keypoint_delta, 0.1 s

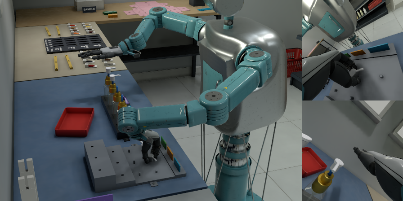R -242 675 1736, -49 84 -22, -82 -53 -20, 30, tips 56 104 75, 26 143 97, 4 153 102. L -5 814 1223, 0 100 0, -54 0 -84, 25, tips 16 -27 125, 24 -67 126, 6 -67 125. Base. Camera 839, 0 43 90, 100 0 0

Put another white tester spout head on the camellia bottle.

R500500500t501500500i500500500m500500500 L500500500506500508496500492t500495500i500506500m500504500 B500500500
